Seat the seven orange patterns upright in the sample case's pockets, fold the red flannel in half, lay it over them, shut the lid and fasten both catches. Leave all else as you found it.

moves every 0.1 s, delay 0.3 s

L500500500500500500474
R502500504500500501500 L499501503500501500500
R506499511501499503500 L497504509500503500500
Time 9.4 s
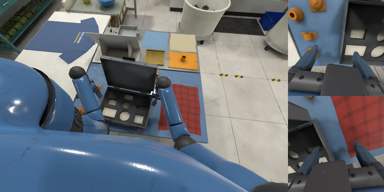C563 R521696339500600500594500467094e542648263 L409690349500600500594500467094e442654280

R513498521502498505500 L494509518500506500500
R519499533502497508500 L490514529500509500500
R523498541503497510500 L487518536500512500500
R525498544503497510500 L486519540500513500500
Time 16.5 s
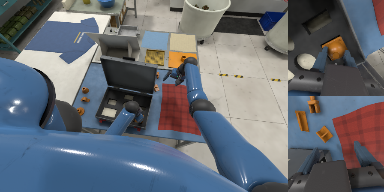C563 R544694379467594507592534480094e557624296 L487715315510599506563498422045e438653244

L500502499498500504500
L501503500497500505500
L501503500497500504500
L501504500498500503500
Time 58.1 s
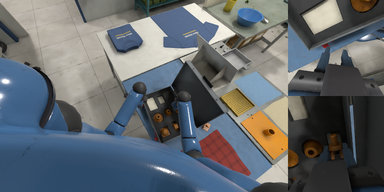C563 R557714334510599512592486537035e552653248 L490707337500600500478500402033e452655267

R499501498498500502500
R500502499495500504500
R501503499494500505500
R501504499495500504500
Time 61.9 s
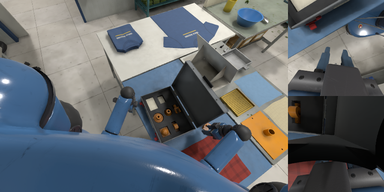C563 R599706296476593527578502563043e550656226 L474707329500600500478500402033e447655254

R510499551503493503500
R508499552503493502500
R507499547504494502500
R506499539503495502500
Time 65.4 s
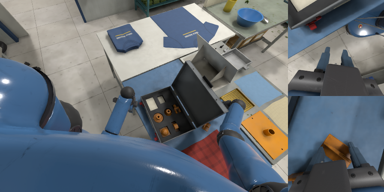C563 R612722340460587530560500580065e587639268 L474707329500600500478500402033e447655254

R500500500500500500460
R500500500500500500470
hold
hold
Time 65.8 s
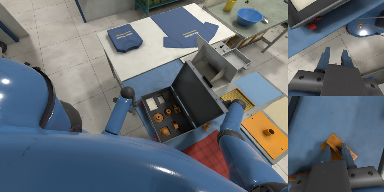C563 R612721341460587530560500580024e587639268 L474707329500600500478500402033e447655255

hold
R500496499
R500489497500500499500
R499482487498501499500
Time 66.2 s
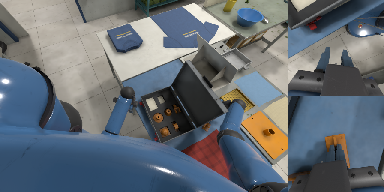C563 R612721340460587530560500580007e587639268 L474707329500600500478500402033e447655254

R498478471496503498500
R498478458495504497500
R498481451494504496500
R497485448494504496500
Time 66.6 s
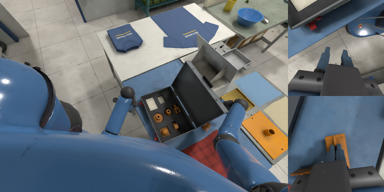C563 R612716336462588529561501579007e583642263 L474707329500600500478500402033e447655254

R495489447494504496500
R491492448494505497500
R485493450494505498500
R477493454494504498500
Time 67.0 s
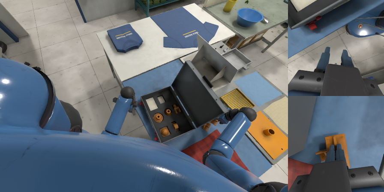C563 R611708315470592524567503575007e572651248 L474707329500600500478500402033e447655255

R469492459495504499500
R461491466496504500500
R455491475497504502500
R453492489498504503500
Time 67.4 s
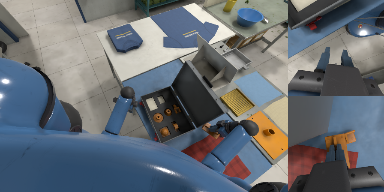C563 R603704294475595518572506569007e558655234 L474707329500600500478500402033e447655254

R452495507500504503500
R453498521502505503500
R456501530504505503500
R459502534505505503500
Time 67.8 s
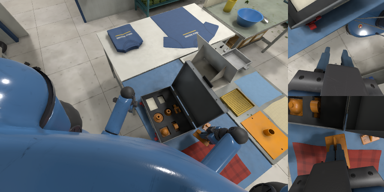C563 R583701286474595516576510564007e544655221 L474707329500600500478500402033e447655255

R460502536505505503500
R460503537504505503500
R461503538504505502500
R461503538505506502500
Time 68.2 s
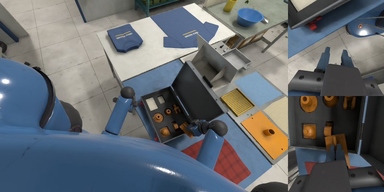C563 R564701298472593523580509559007e544654213 L474707329500600500478500402033e447655254

R461503538505506503500
R461503538505505503500
R462503538504505502500
R461503538504505502500
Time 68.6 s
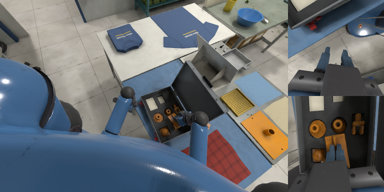C563 R546703314472591531585508552007e550655216 L474707329500600500478500402033e447655254

R461504538505505502500
R462505538505505502500
R462505538504505502500
R466508534504504502500
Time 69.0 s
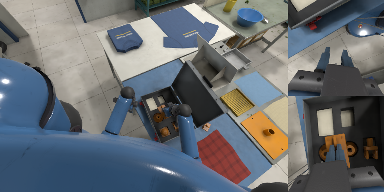C563 R526704332472588540589508545007e552656230 L474707329500600500478500402033e447655254

R473512527504503502500
R483513517502502501500
R493512508501501500500
R499509502
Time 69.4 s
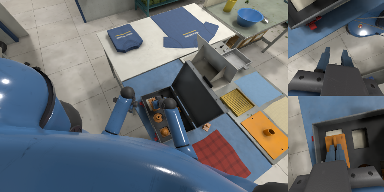C563 R513708345472585545591508540007e549655239 L474707329500600500478500402033e447655254

R500503501
hold
hold
hold
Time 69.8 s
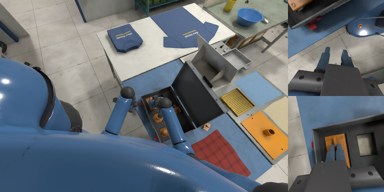C563 R510712348473584547592508539007e547654244 L474707329500600500478500402033e447655254

R500501500
R501502500500501501500
R501503500
R500504500
R501503500
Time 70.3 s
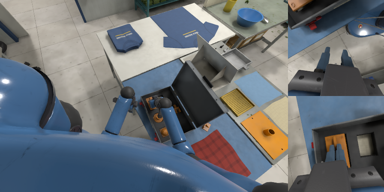C563 R510713348473584547592508539007e547654244 L474707329500600500478500402033e447655254

R503501499
R503501498500500499500
R501502499500500497500
R500503499499500495500
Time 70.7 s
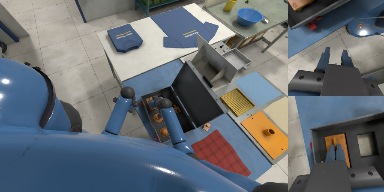C563 R510714348472584547592509538007e547654244 L474707329500600500478500402033e447655254

R500503499498500495500
R499504499499500496500
R499505499499500496500
R499504499
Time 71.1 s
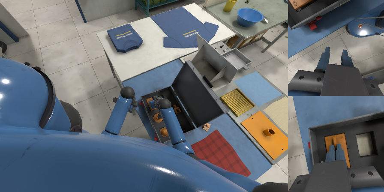C563 R511715348476585547592505538007e547654244 L474707329500600500478500402033e447655254

R499501499500500499500
hold
R500501499
hold
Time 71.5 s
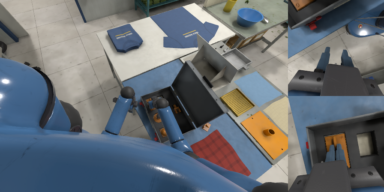C563 R510717348480586546592500538007e546654246 L474707329500600500478500402033e447655254

R500501499500500500540
R500501499500500500540
R500501499500500500540
R500501499500500500540
R500501500500500500540
R500499501500500500540
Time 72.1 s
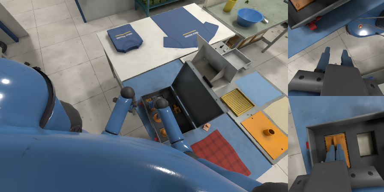C563 R510717348481586546592500538007e546654246 L474707329500600500478500402033e447655254

R500499500500500500540
R499499500500500500533
hold
hold
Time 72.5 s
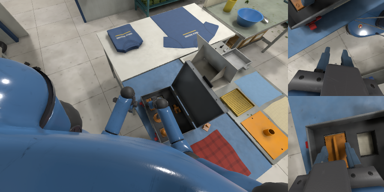C563 R510717348481587546592500538055e546654246 L474707329500600500478500402033e447655254

R501497500
R501490499
R505484495500499500500
R514482485499497500500
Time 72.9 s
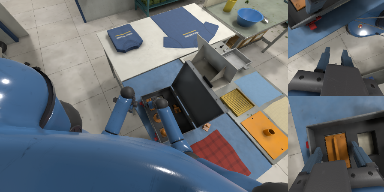C563 R510717348481587546592500538080e546654246 L474707329500600500478500402033e447655254

R524484475497496500500
R531488467497495499500
R534493463497494499500
R536496462496494500500
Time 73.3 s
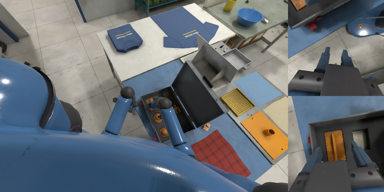C563 R515710343479587544591501541080e548654242 L474707329500600500478500402033e447655254

R536497463496494500500
R536498462497494499500
R536499462496493499500
R536499462496493499500
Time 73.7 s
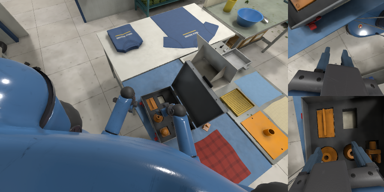C563 R530707328476589538587503549080e552656228 L474707329500600500478500402033e447655255

R537499462496494499500
R537499462496494499500
R537499463496494499500
R537499463496493499500
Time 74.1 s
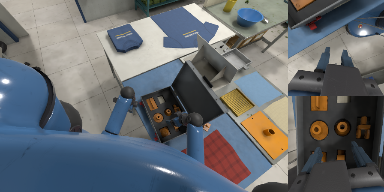C563 R546706311474591531582504558080e551655215 L474707329500600500478500402033e447655254

R538499464496493500500
R540500465496493500500
R543500472497493499500
R546501484498492499500
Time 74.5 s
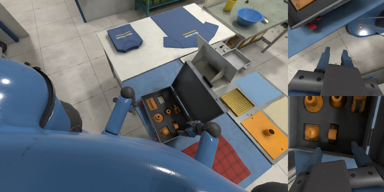C563 R563705294471593523575507565080e544653210 L474707329500600500478500402033e447655255

R548502497500491499500
R548503511501491499500
R546503524502491499500
R540503532503490498500
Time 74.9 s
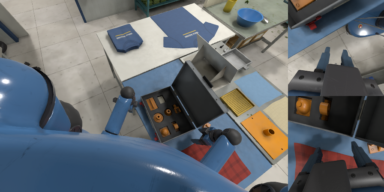C563 R582705285469594517567509573080e542654218 L474707329500600500478500402033e447655255

R531502535503490498500
R519500534503492497500
R509499529502494497500
R503499520501496497500
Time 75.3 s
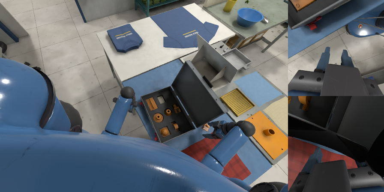C563 R600706296468593516555505583080e557655232 L474707329500600500478500402033e447655254

R501499512501498498500
R500499504501499499500
hold
hold
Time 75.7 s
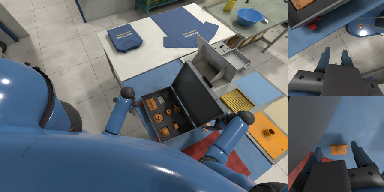C563 R604706307470594515548501588080e565654241 L474707329500600500478500402033e447655254

hold
R500507500
R501516500
R501523500
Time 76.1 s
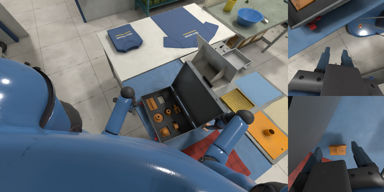C563 R604706308470594516548500588080e565654242 L474707329500600500478500402033e447655255

R501527499501500500500
R500522499
R500513500
R500505500500500500500
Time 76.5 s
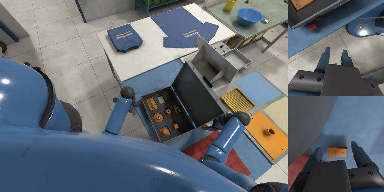C563 R604714308470594516548500588080e566653242 L474707329500600500478500402033e447655254

hold
hold
R500500500500500500476 L500500500500500500511
hold
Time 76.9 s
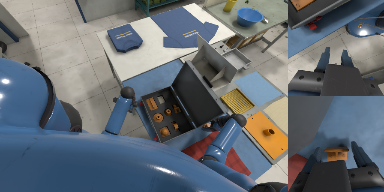C563 R604719308470594517548500588080e566653242 L474707329500600500478500402033e447655254

hold
hold
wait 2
R500498499
R499492497500500500493 L503500500500497500500
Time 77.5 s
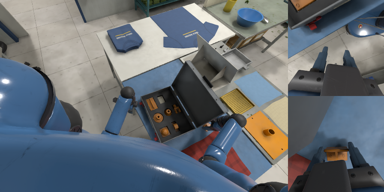C563 R604719308470594517547500588063e566653242 L474707329500600500478500402044e447655254

R498486492500499500500 L506500500500494500500
R494482477500496499500 L511499501500490500500
R487480462500494499500 L516499501500486500500
R478480458500493498500 L519500501500483500500
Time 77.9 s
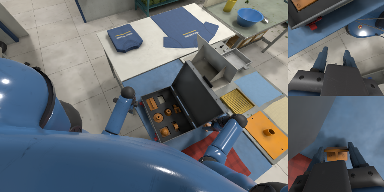C563 R604717307470594516547500588063e565654241 L475707329500600500482500402044e447655255

R469482460500491498500 L519500500500482500500
R458483471500490498500 L520499501500482500500
R451484485500490498500 L520500501500482499500
R450486502500489498500 L519500502500483499500
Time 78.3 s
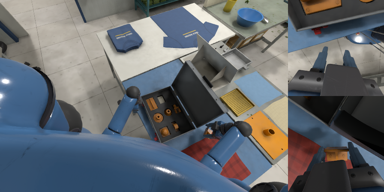C563 R597709291471595514539498592063e556655232 L482707330499600500504500400044e447655258

R450489516500489499500 L520500502500483500500
R453494527501489499500 L520500502500482500500
R457497534502489499500 L519499502500483500500
R460499539502490499500 L516500501500486500500
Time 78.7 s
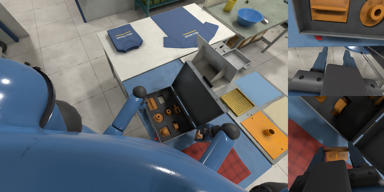C563 R577702287473596510524497597063e545655219 L491707331500600500531500405044e450656262

R463500542501489499500 L513500501500489499500
R466501545501488499500 L509500501500492499500
R468502547502488500500 L505500501500495500500
R469503548501488500500
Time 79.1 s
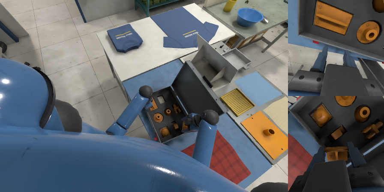C563 R557701302474596507507495600063e549655220 L499707331499600500553501415044e452656267

R470503548501488499500
R471503549501488499500
R471503548501488500500
R471504548502488500500
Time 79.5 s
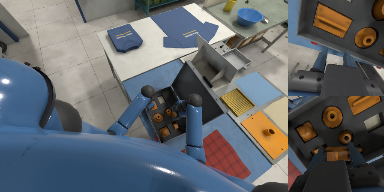C563 R544702322475597503489494599063e553655238 L501707332499600500558501419044e453655268

R473506546502488500500
R477510540501490500500
R482513531501493500500
R490513517501496500500
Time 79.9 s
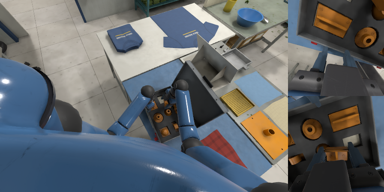C563 R531704343475597499470493595063e551650260 L501707331499600500558501418044e453655268

R496511506 L501499499
R499506501
R500501500
hold
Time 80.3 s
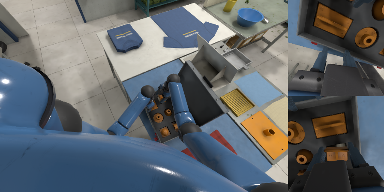C563 R525710353476597497462493592063e547642275 L501707331500600500558500418044e454655267

hold
R500500500500499500500
R500500500500492500500
R500500499499487501500
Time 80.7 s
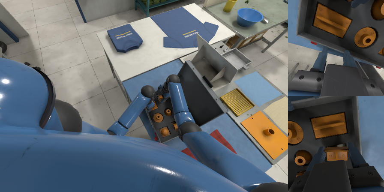C563 R525711354475597498462492592063e547642276 L501707331500600500558500418044e453655268

R500501499499491501500
R500503500500497500500
R500504500
R500504499
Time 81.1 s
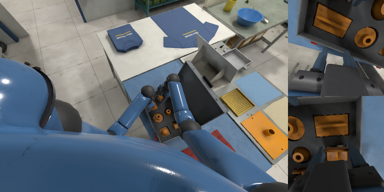C563 R525711353475597494451493587063e547640278 L501707331500600500558500418044e453655268

R499503498
R498501497
R499501498498500501500
R500501499495500503500
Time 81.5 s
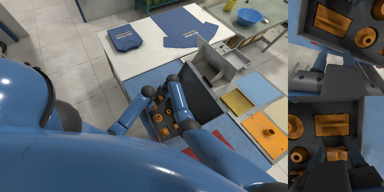C563 R524713353475597494450493586063e547640279 L501707331500600500558500418044e453655268

R500502500494500504500
R500502500495500504500
R500502500497500503500
R499503500498500501500
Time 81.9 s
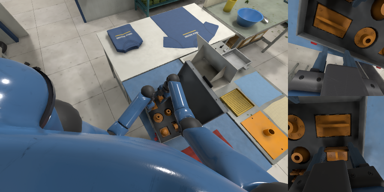C563 R524714353473596490450495586063e547638281 L501707331499600500558501418044e453655268

R499504500
R499504500499500501500
R500504500
R500504500499500501500
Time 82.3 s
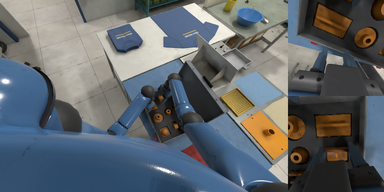C563 R525715353470594485450498586063e548635286 L501707331499600500558500418044e453655268

R499504501499500501500
R500503501499500501500
hold
hold
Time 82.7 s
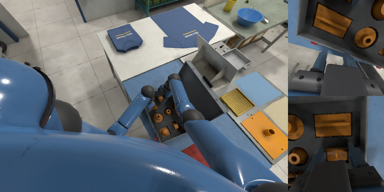C563 R525717353469594484450498586063e548633288 L501707331500600500558500418044e453655268

hold
R500501499500500500510
R500501499500500500508
hold
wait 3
